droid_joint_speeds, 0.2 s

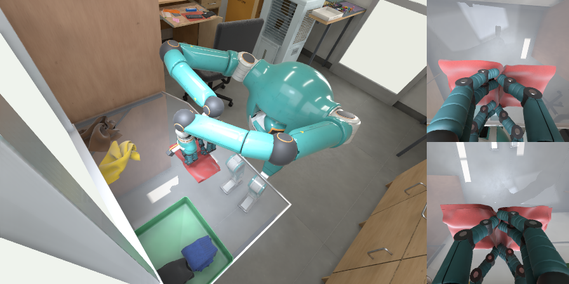R joints 120 63 -83 124 95 -82 1, 423 -109 873, 7 -1 -100, 7 100 0, 0, tips 0 -7 146, 12 7 146, -12 6 148. L joints 128 18 -87 63 -72 86 -24, 505 -116 873, -8 0 -100, -8 -100 0, 0, tips 0 7 146, 12 -6 147, -12 -5 147. Torso joints 377. Base. Camera 814 228 1574, -50 -38 -78, -71 69 12

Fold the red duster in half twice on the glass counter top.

[0.08, 0.03, 0.08, -0.03, 0.14, -0.09, -0.04, 1.00, 0.000, 0.000, 0.000, 0.000, 0.000, 0.000, 0.000, 0.000, 0.000, 0.08, 0.03, 0.05, -0.01, 0.05, 0.09, -0.01, 1.00, 0.000, 0.000, 0.000, 0.000, 0.000, 0.000, 0.000, 0.000, 0.000, 0.001, 0.000, 0.000, 0.00]
